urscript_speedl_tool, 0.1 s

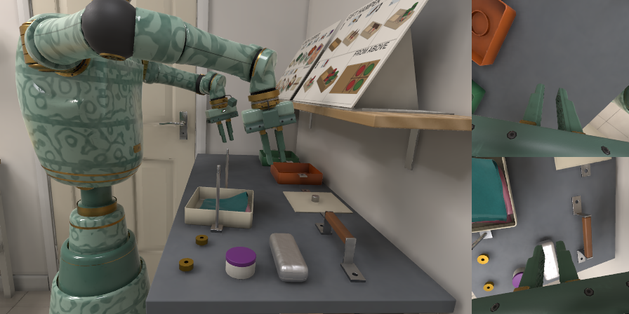R 98 145 651, 26 97 2, 96 -26 7, 19. L -24 175 1090, 26 96 2, -88 25 -40, 19. Base. Camera 335, 1 22 98, 100 -4 0

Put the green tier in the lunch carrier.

speedl(in_tool([0.001, -0.015, 0.069, 0.00, 0.00, 0.00]), a=5) # right
rq_move(212) # right
speedl(in_tool([-0.005, 0.013, 0.065, 0.00, 0.00, 0.00]), a=5) # left
rq_move(211) # left
set_base([0.000, 0.000, 0.00])
